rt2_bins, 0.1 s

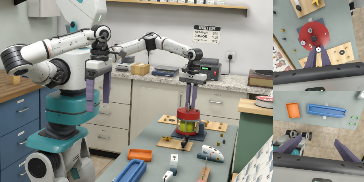R 320 -340 271, 0 0 -100, 0 -100 0, 128. L 548 291 144, 0 0 -100, -98 21 0, 16. Base. Camera 877 -1585 654, -31 92 -23, 94 33 5

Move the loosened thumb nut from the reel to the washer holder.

0 128 128 128 128 128 128 0 128 128 128 128 128 173 240 128 128 128
